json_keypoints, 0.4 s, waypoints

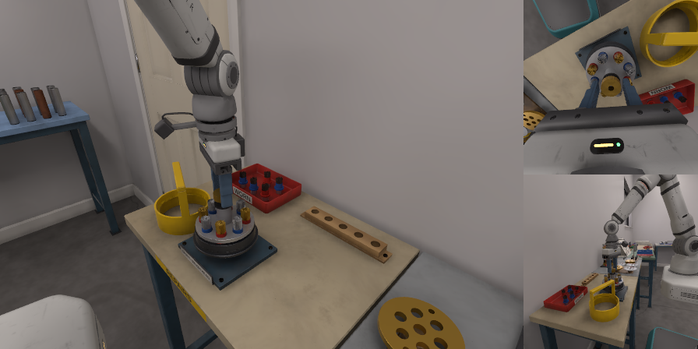R 420 255 943, 0 0 -100, 15 99 0, 43. Base. Camera 227 -193 1243, 47 74 -47, 84 -54 -1
{"arm": {"points": [420.1, 254.4, 1063.3, 415.1, 223.8, 943.1, 424.8, 286.0, 943.4]}, "base": [0.0, 0.0, 0.000]}

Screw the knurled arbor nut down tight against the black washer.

{"arm": {"points": [420.0, 255.3, 1063.5, 426.9, 231.3, 943.5, 413.6, 279.5, 943.5]}, "base": [-0.1, 0.0, 0.000]}
